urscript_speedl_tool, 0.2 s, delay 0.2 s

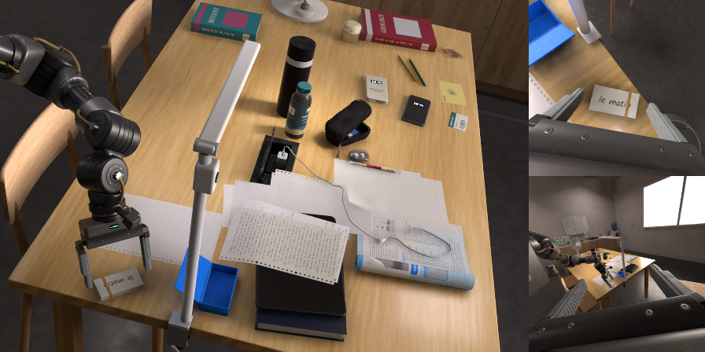R -560 589 416, 79 7 61, 61 -11 -78, 110. L -138 1032 874, 21 90 -38, -87 0 -49, 110. Camera 1072, 10 64 76, 99 -15 0

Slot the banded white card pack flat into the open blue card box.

speedl(in_tool([0.000, 0.000, 0.000, 0.00, 0.00, 0.00]), a=5) # right
rq_move(0) # right
speedl(in_tool([-0.003, 0.000, 0.022, 0.00, 0.00, 0.00]), a=5) # left
rq_move(0) # left
